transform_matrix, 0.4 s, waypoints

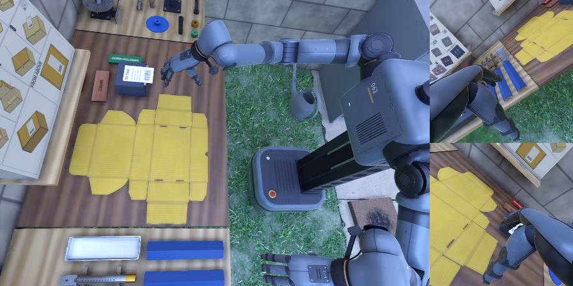R 732 -160 941, -7 1 -100, 100 -1 -7, 96, tips 17 -13 122, 29 106 123, 6 107 125, -18 107 121. L 445 423 993, -1 0 -100, -100 0 1, 96, tips 17 13 122, 29 -106 123, 6 -107 125, -18 -107 121. Base. Camera 739 359 1636, -16 -38 -91, -99 3 16
right matrix: 0.013 0.997 -0.073 0.732 1.000 -0.013 0.008 -0.160 0.007 -0.073 -0.997 0.941; gripper: 0.096; thumb: 0.017 -0.013 0.122; index: 0.029 0.106 0.123; middle: 0.006 0.107 0.125; ring: -0.018 0.107 0.121
left matrix: -0.001 -1.000 -0.005 0.445 -1.000 0.001 -0.002 0.423 0.002 0.005 -1.000 0.993; gripper: 0.096; thumb: 0.017 0.013 0.122; index: 0.029 -0.106 0.123; middle: 0.006 -0.107 0.125; ring: -0.018 -0.107 0.121
base: 0.000 0.000 0.000

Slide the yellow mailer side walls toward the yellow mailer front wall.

right matrix: 0.014 0.997 -0.080 0.760 1.000 -0.013 0.014 -0.160 0.013 -0.080 -0.997 0.885; index: 0.029 0.106 0.124
left matrix: -0.009 -0.999 -0.037 0.567 -1.000 0.009 -0.006 0.363 0.006 0.037 -0.999 0.940
